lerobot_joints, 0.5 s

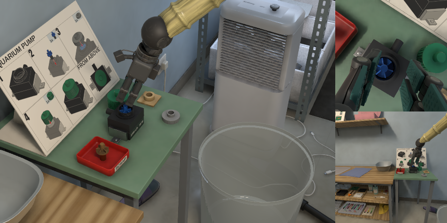R joints 123 18 25 79 -54 -36 -144, 973 -216 127, 37 0 -93, 0 -100 -1, 40. Torso joints 601. Camera 646 1039 1109, 13 -77 -63, -98 -18 1
{"j1.pos": 123.2, "j2.pos": 18.2, "j3.pos": 25.4, "j4.pos": 79.4, "j5.pos": -54.2, "j6.pos": -35.6, "j7.pos": -144.1, "grip.pos": 35, "t1.pos": 601.0}

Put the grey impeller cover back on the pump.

{"j1.pos": 125.2, "j2.pos": 24.8, "j3.pos": 26.0, "j4.pos": 84.4, "j5.pos": -46.1, "j6.pos": -52.5, "j7.pos": -149.8, "grip.pos": 72, "t1.pos": 600.9}
